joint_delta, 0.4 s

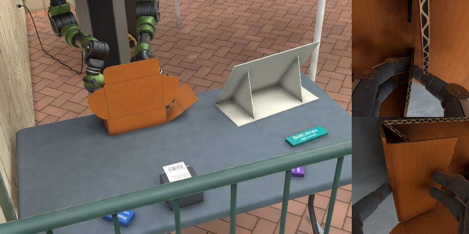R joints -17 6 91 -28 -86 -72, 553 -101 828, 29 29 -91, -12 96 27, 53, tips 0 -35 146, 12 39 145, -12 33 146. L joints -18 16 68 -40 -84 -62, 592 129 774, 28 -5 -96, 2 100 -5, 0, tips 0 7 144, 12 -6 145, -12 -6 146. Torso joints 675. Base. Camera 2211 -247 1876, -80 21 -57, 29 96 -5

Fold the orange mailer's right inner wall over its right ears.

R452510404392515605498t500499500i500501502m500493500 L502509480502500498500t500478489i500528479m500521489 T498 B500500500
